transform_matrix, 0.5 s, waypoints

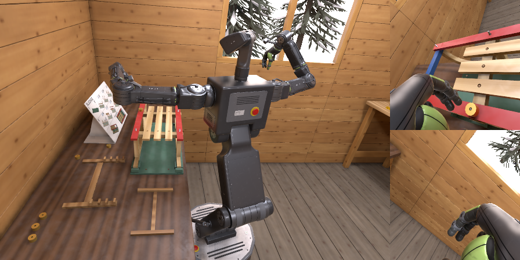R 360 -402 479, 0 0 -100, 98 -18 0, 34, tips 15 22 125, 24 71 126, 6 72 126, -10 40 66, -22 39 60. L 434 434 277, 1 1 -100, -45 89 0, 35, tips 15 -22 124, 24 -72 125, 6 -72 125, -10 -40 66, -21 -39 59. Base. Camera -917 617 831, 80 -35 -48, -36 -93 7
right matrix: 0.176 0.984 -0.001 0.360 0.984 -0.176 0.000 -0.402 0.000 -0.001 -1.000 0.479; gripper: 0.034; thumb: 0.015 0.022 0.125; index: 0.024 0.071 0.126; middle: 0.006 0.072 0.126; ring: -0.010 0.040 0.066; little: -0.022 0.039 0.060
left matrix: -0.893 -0.451 0.008 0.434 -0.451 0.893 0.008 0.434 -0.011 0.003 -1.000 0.277; gripper: 0.035; thumb: 0.015 -0.022 0.124; index: 0.024 -0.072 0.125; middle: 0.006 -0.072 0.125; ring: -0.010 -0.040 0.066; little: -0.021 -0.039 0.059
base: 0.000 0.000 0.000

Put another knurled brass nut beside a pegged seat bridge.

right matrix: 0.177 0.984 0.000 0.359 0.984 -0.177 0.000 -0.402 0.000 0.000 -1.000 0.479; gripper: 0.035; index: 0.024 0.072 0.126; middle: 0.006 0.071 0.126; little: -0.021 0.039 0.059
left matrix: -0.284 -0.959 0.010 0.416 -0.959 0.284 0.011 0.508 -0.013 -0.006 -1.000 0.236; gripper: 0.036; thumb: 0.015 -0.021 0.124
